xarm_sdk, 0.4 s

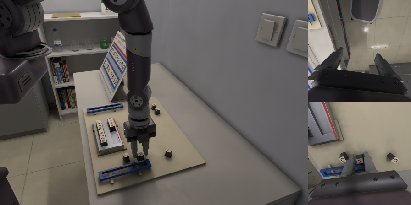R -13 -502 858, 0 1 -100, 27 -96 -1, 28. L 350 -17 1031, 0 0 -100, 0 100 0, 94. Base. Camera -559 -495 1381, 86 -8 -51, -9 -100 2
right.set_servo_cartesian([-12.8, -501.7, 858.1, -179.5, -0.2, 15.6])
right.set_gripper_position(254)
left.set_servo_cartesian([349.5, -16.6, 1031.4, 179.9, -0.1, 180.0])
left.set_gripper_position(850)
base.move(0.0, 0.0, 0.0)

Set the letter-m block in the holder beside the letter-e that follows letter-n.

right.set_servo_cartesian([-12.7, -500.7, 856.4, -179.9, -0.2, 15.6])
right.set_gripper_position(110)
left.set_servo_cartesian([349.4, -16.4, 1031.4, 179.9, -0.1, 180.0])
